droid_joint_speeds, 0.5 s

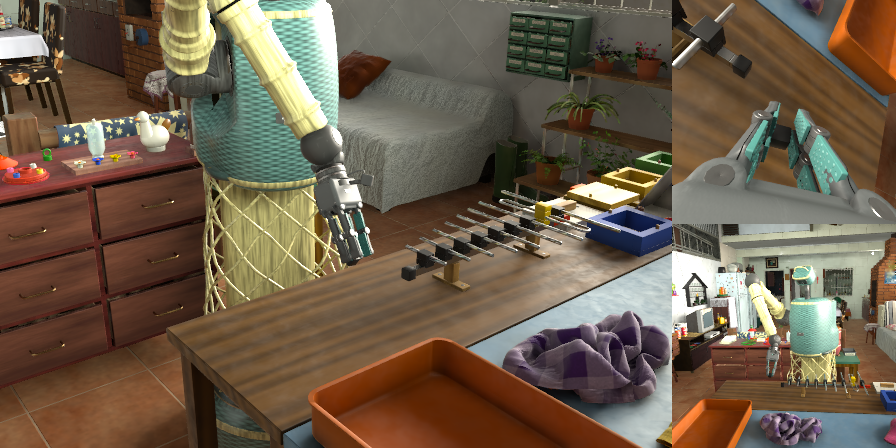R joints 132 5 31 120 48 30 101, 716 23 113, 56 15 -81, 54 -82 21, 22. Torso joints 636. Base. Camera 2006 -384 706, -89 25 -37, 27 96 0

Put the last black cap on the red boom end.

[0.20, -0.43, -0.23, -0.22, 1.07, -0.54, -0.91, 0.92, 0.000, 0.000, 0.000, 0.000]
